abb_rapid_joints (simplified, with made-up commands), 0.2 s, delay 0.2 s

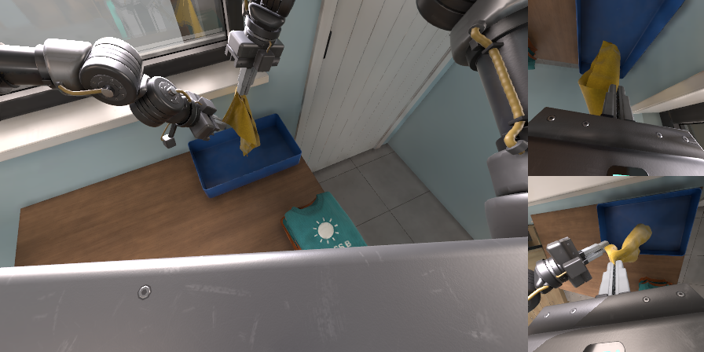R joints 104 8 -93 80 -72 22 138, 553 23 371, -5 35 -94, 49 -81 -33, 2. L joints 96 34 -108 120 -44 -26 -77, 539 95 267, 44 -43 -79, 85 48 21, 2. Torso joints 807. Base. Camera 115 -3 724, 48 -3 -88, -6 -100 0
T_ROB_R: MoveAbsJ [104.1,7.6,-92.7,79.6,-72.1,22.4,137.8], v10, fine, tool0;
T_ROB_R: g_MoveTo 2.1;
T_ROB_L: MoveAbsJ [96.1,33.8,-107.6,120.1,-44.0,-26.0,-77.4], v10, fine, tool0;
T_ROB_L: g_MoveTo 2.4;
Set_torso [806.6];
Set_base [0.0,0.0,0.0];

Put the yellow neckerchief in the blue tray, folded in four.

T_ROB_R: MoveAbsJ [104.1,7.6,-92.6,79.6,-72.1,22.4,137.8], v10, fine, tool0;
T_ROB_R: g_MoveTo 0.0;
T_ROB_L: MoveAbsJ [96.5,32.8,-107.3,119.7,-44.8,-25.7,-76.5], v20, fine, tool0;
T_ROB_L: g_MoveTo 12.4;
Set_base [0.2,0.0,0.0];
